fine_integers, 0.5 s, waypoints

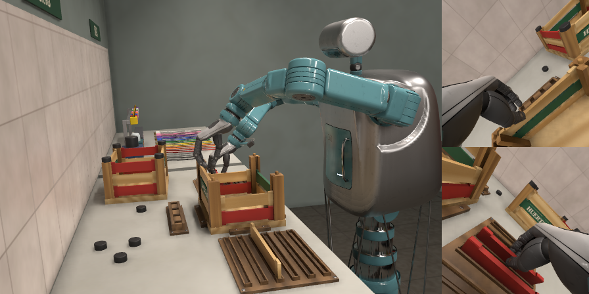R 487 -328 892, 10 0 -99, 99 1 10, 5, tips 15 37 125, 21 57 126, 4 57 126. L 568 34 1034, 5 2 -100, -100 -2 -5, 11, tips 15 -34 125, 22 -60 125, 4 -61 125. Base. Camera 735 1334 1338, -15 -97 -19, -98 17 -5
48721,-32798,89243,21604,21759,1129,546,1474,3651,12535,2148,5679,12586,377,5715,12608,56818,3400,103426,-22036,21628,-337,1135,1513,-3425,12465,2167,-6009,12539,407,-6111,12530,0,0,0

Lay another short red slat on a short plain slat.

48798,-31351,94652,21520,21853,1132,0,1589,5046,12002,2096,5028,12280,455,5098,12390,53082,17533,103928,-21901,21688,-561,1818,1520,-3009,12469,2165,-6321,12543,409,-6365,12536,4,0,0
